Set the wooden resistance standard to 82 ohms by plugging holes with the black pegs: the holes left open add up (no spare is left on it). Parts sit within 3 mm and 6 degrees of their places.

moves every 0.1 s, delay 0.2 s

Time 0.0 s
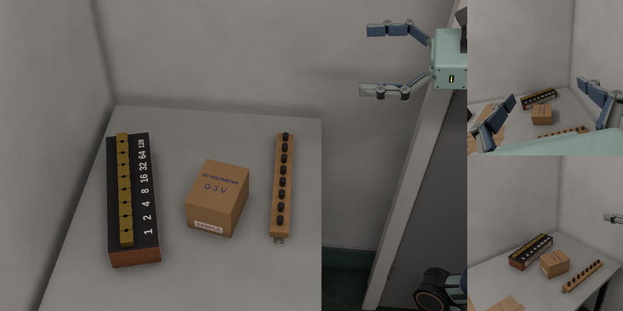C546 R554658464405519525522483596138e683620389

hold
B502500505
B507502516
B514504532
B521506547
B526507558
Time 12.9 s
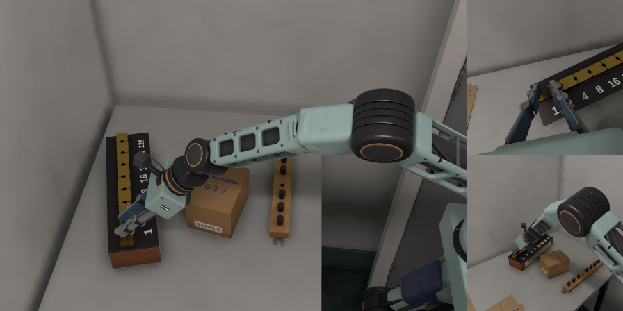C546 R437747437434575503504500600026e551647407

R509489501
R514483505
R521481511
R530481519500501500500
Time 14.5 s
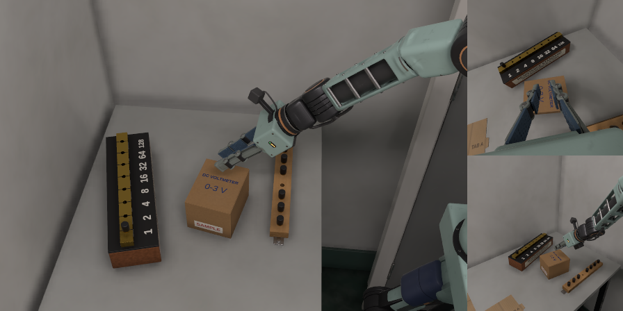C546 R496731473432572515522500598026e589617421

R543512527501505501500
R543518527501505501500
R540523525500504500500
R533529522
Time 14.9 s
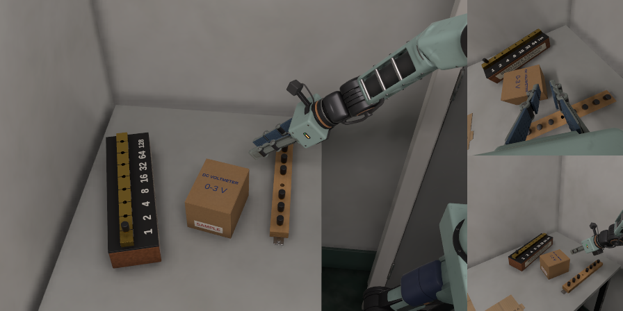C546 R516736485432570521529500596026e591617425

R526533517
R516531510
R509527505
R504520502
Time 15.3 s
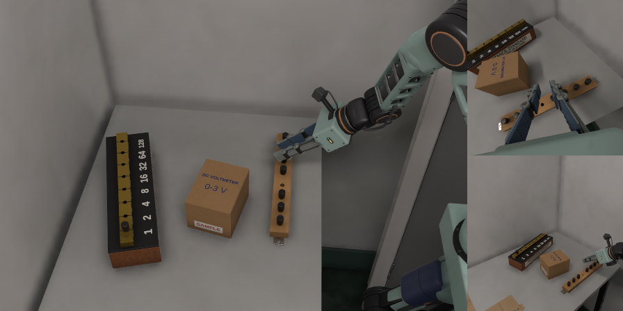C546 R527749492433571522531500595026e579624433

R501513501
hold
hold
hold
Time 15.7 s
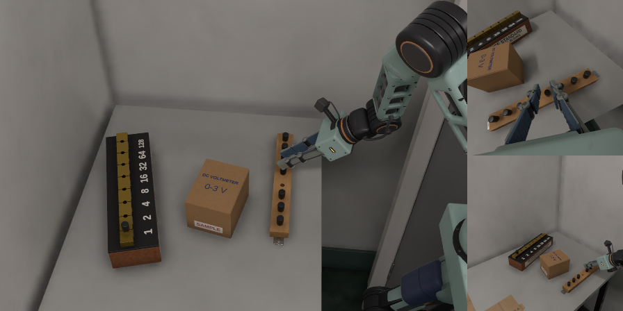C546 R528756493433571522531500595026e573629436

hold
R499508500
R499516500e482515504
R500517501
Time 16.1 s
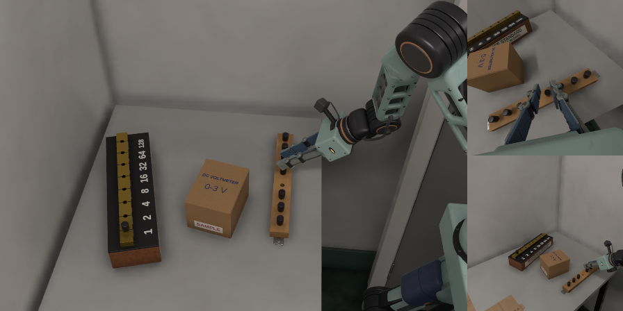C546 R528757493433571522531500595026e572630436

R500513501
R501508500
R500504499
hold
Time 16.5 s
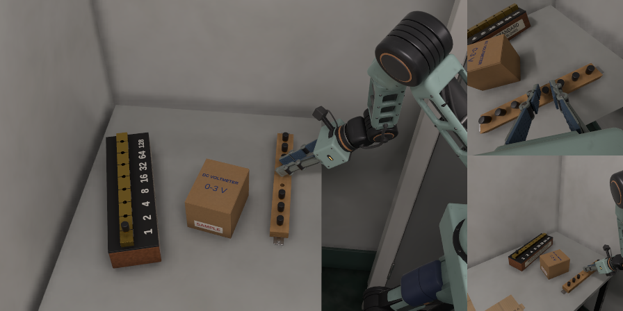C546 R528762493433571522531500595026e566635438

hold
R500500500500501500474
hold
hold
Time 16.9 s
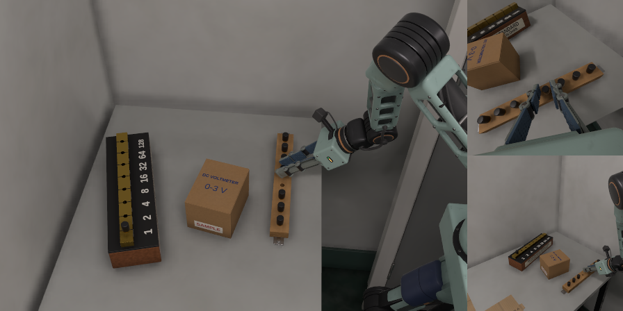C546 R528763493433571522532500595026e565635438

hold
hold
hold
R500499501
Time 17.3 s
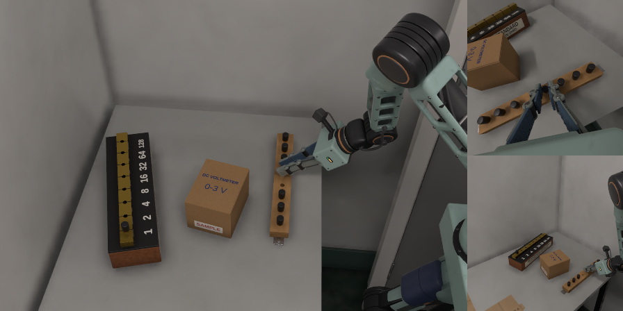C546 R528763493433571522532500595016e565635438

R500495501
R500490500
R500485499
R500480500
R496474498
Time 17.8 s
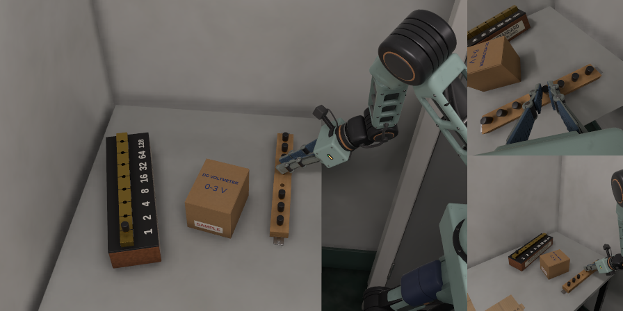C546 R528759493433571523532500595016e569632436

R490467496
R482462493500499500500
R475459491
R467463488500499500500
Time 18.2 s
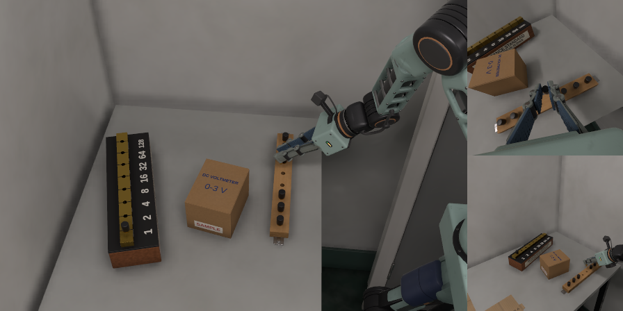C546 R523745491433571522531500595016e582621430

R462468485500498501500
R458474484500496501500
R456479483500495501500
R454485482500495500500
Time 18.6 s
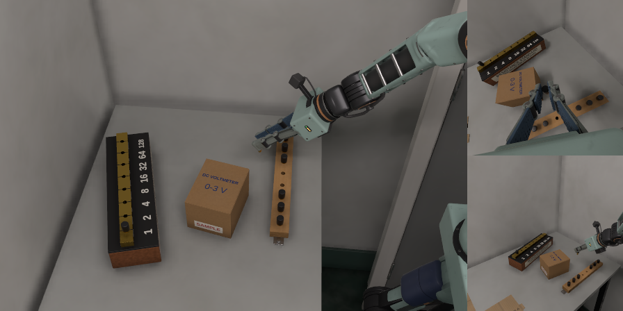C546 R507731485432571520528500596016e592616424

R452488481500494500500
R452492481500494501500
R452495482500494501500
R451498481500494501500
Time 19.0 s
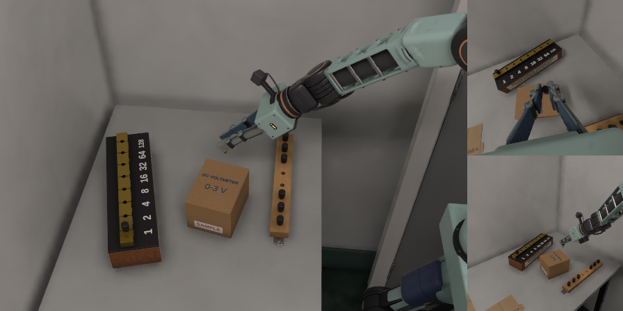C546 R484725476431571513519500598016e585619423

R451501481500494501500e469517494
R452505481500494501500
R453508481500494501500
R453510482500496501500
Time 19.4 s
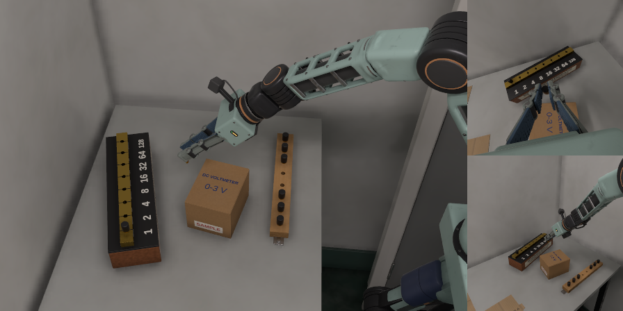C546 R465726469430571507511500599016e572626420

R453514482500497500500
R458516484500498500500
R464517487500499501500
R472517490
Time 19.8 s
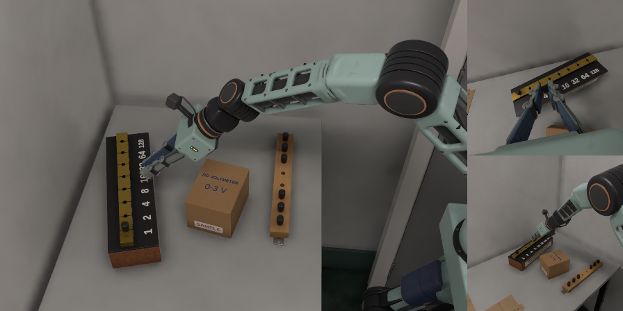C546 R445732461430571504505500600016e559638418

R480515493
R487511495
R492508497
hold
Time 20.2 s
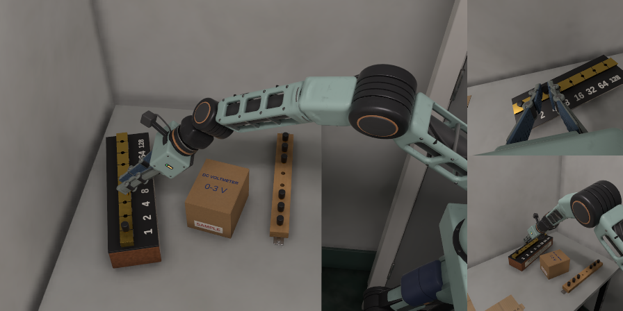C546 R435738457429571504505500600016e552646417

hold
hold
hold
R500501500
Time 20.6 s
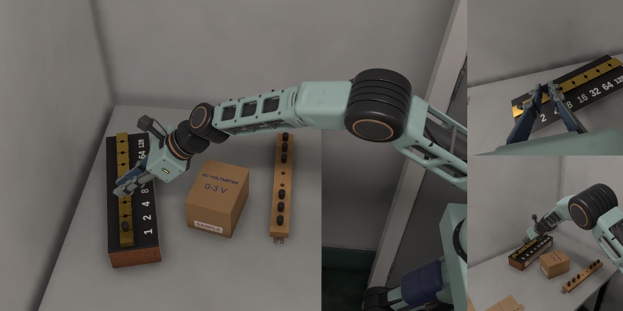C546 R434739457429570504505500600016e551646418

R500503500
R499505500
R499505501
R500505501
R500506500
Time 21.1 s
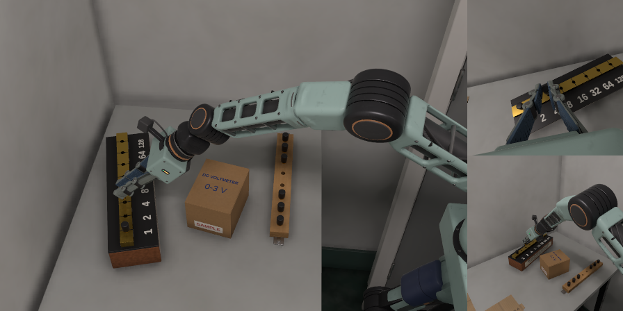C546 R434741457429571504505500600016e551647418

R500506500
R500506500
R500506500
R500506500
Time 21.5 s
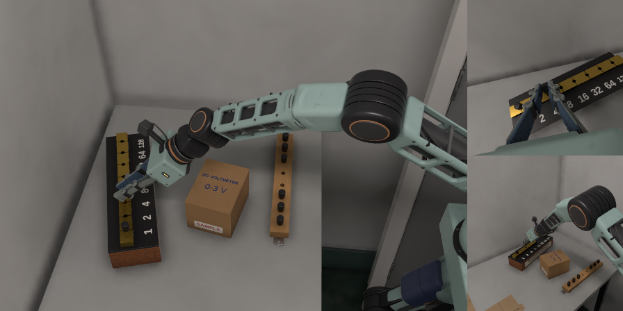C546 R434743457429571504505500600016e550648419

R500505500
R500505500
R500505500
R500505500
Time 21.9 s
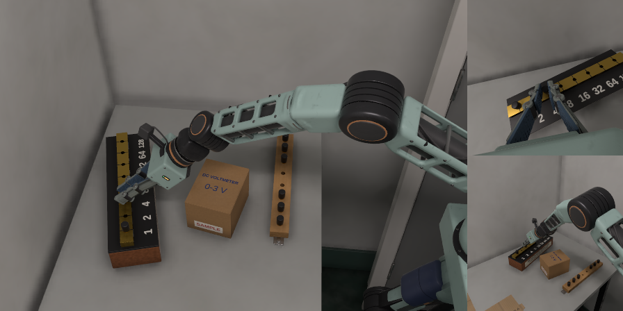C546 R434746457429571504505500600016e549649420

R500506500
hold
R500504500
R500503500
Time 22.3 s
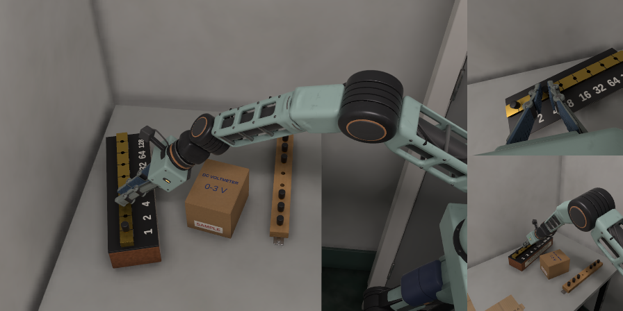C546 R434747457429570504505500600016e549650420

hold
hold
R500500500
hold
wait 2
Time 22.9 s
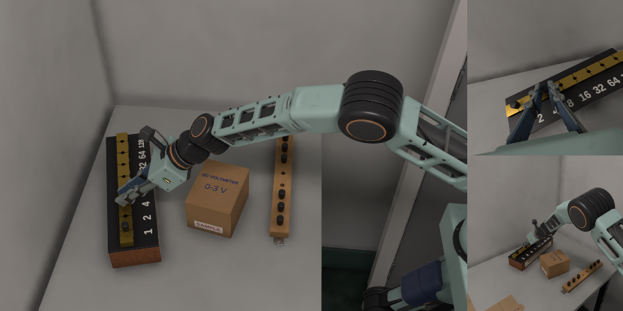C546 R434747457429571504505500600016e549649420

R500501500500500500510
hold
hold
hold
R500498500
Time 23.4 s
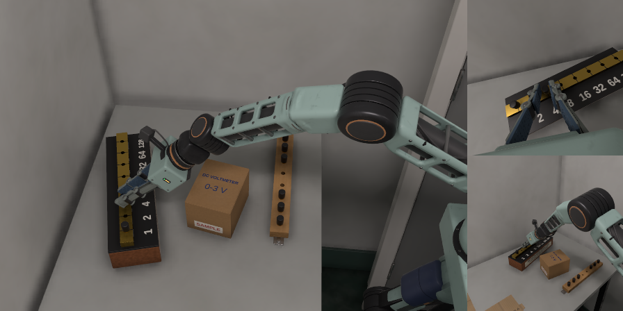C546 R434747457429571504505500600026e549650420

R503494500
R507490500
R514484502
R521481506
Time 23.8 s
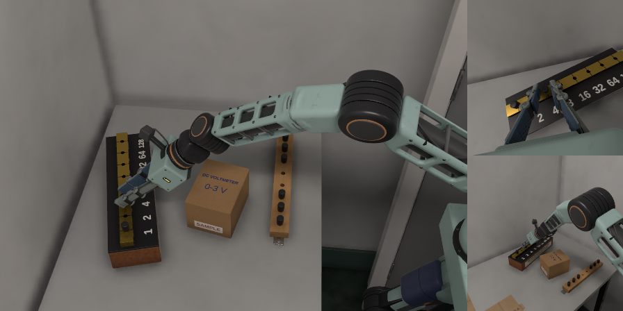C546 R435745457429570504505500600026e551647420

R530479511
R538481516
R542483519500502499500
R544487521500503499500
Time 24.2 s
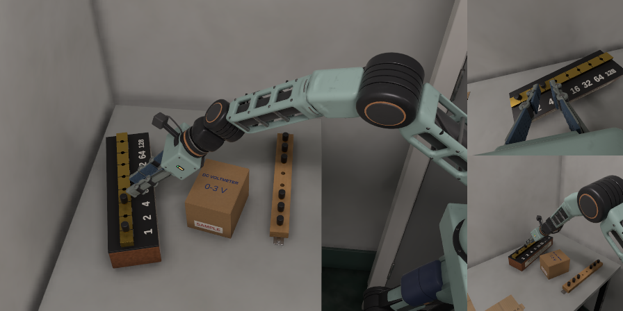C546 R446737460429570504505500600026e560637422

R546491522500504500500
R546494523500505500500e525482503
R546497523500505499500
R545499523499505499500
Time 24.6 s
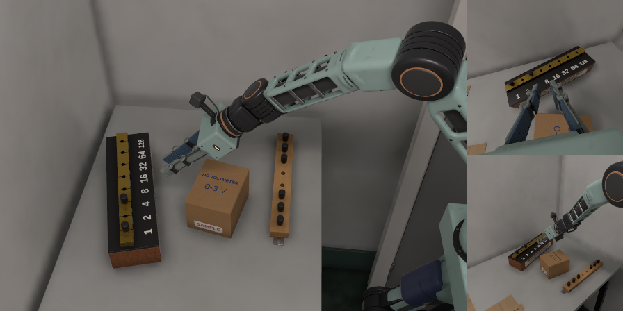C546 R466731470429570508510500599026e572627424

R546502525499506499500
R546504525500507499500
R545507523500506500500
R545509524500506500500
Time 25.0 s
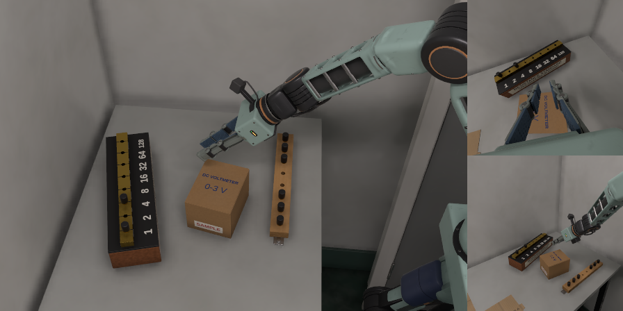C546 R486731480430571513519500598026e582621426

R544512524500506499500
R544515523500505499500
R542519522500503500500
R541524522500503499500
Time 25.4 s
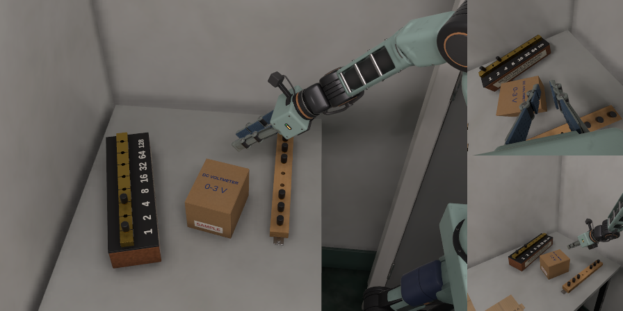C546 R505735490432570519528500596026e586620429

R535527520500502499500
R529527516
R523526512500501500500e480516517
R516522507e481515513
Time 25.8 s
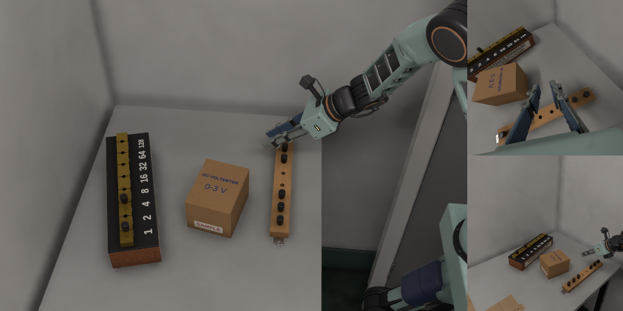C546 R522746500433571522531500595026e580625438

R510517504
R506511503
R502506501
hold
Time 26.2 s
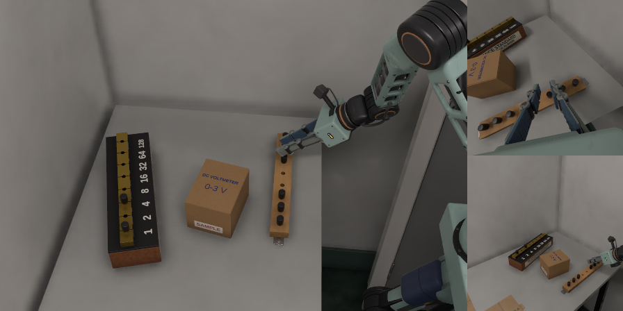C546 R529755503433570522532500595026e574630442

R500500500
hold
R500501500
R500508500
R499515500
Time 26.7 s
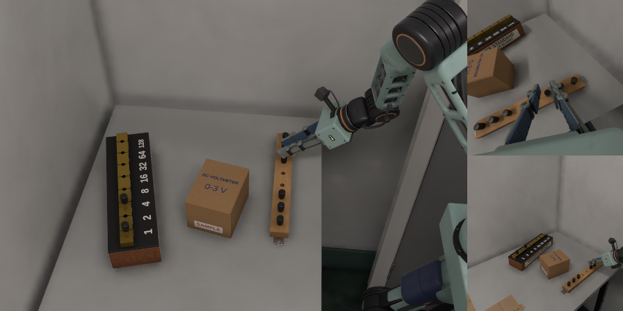C546 R529755503433571522532500595026e573630443

R500517500
R500514500
R500508500
R500504500
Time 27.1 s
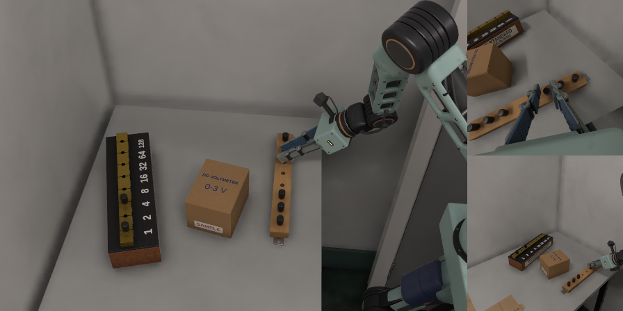C546 R529761503433571522532500595026e568635446

hold
hold
R500500500500500500474
hold
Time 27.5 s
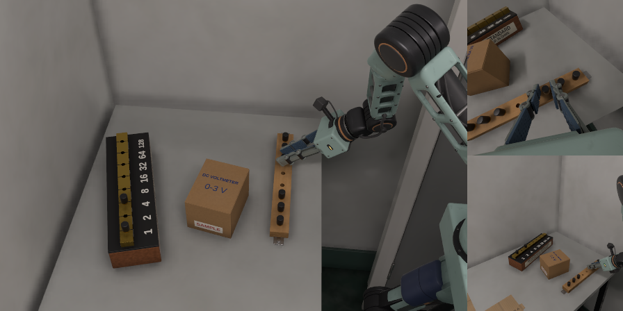C546 R529763503433571522532500595026e568636446

hold
hold
R500499500
R500495500
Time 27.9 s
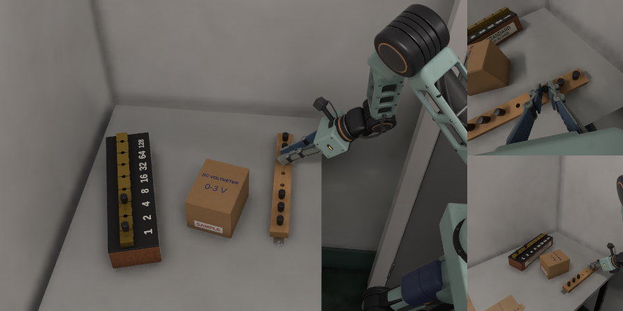C546 R529763503433571522532500595016e568636446

R500490500
R500485500
R499480500
R494474498
